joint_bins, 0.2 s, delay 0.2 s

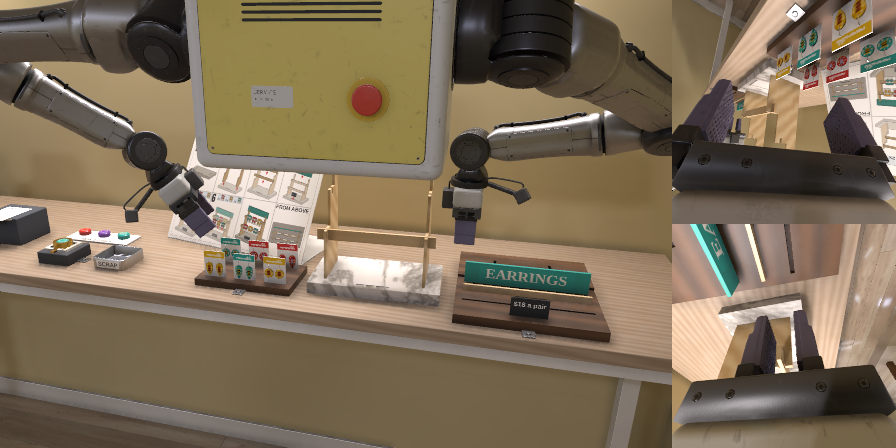R joints 64 49 -97 125 60 -79 -9, 360 -186 131, 0 0 -100, -100 1 0, 22. L joints 31 93 -80 135 65 -22 -19, 266 324 155, 26 -51 -82, 89 45 0, 94. Torso joints 587. Base. Camera -703 -172 508, 92 21 -32, 23 -97 0

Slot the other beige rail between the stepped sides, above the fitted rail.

122 141 126 111 129 147 103 59 128 128 128 128 128 128 128 255 128 128 128 128
